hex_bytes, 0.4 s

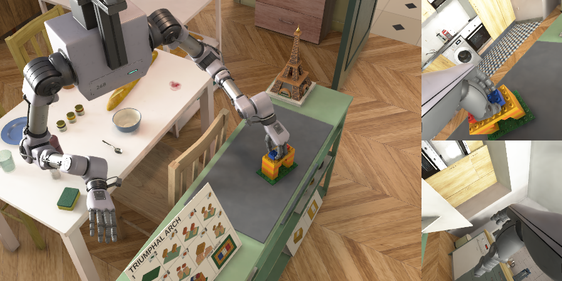R -356 1253 802, -4 71 -70, 47 -61 -64, 96, tips 15 -12 123, 26 105 124, 5 106 125, -16 106 122, -40 102 103. L 220 1432 1287, -1 100 -1, -67 0 74, 25, tips 15 -25 124, 22 -65 125, 5 -65 125, -12 -42 56, -28 -40 50. Base. Camera 2356, -2 72 69, 100 3 0

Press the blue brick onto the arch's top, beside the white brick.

8008008008008008000008008008008008008008008008008008008008008008007FE8358B67D27F97EBE5C800800800800800800800800800800800800800800800800800800
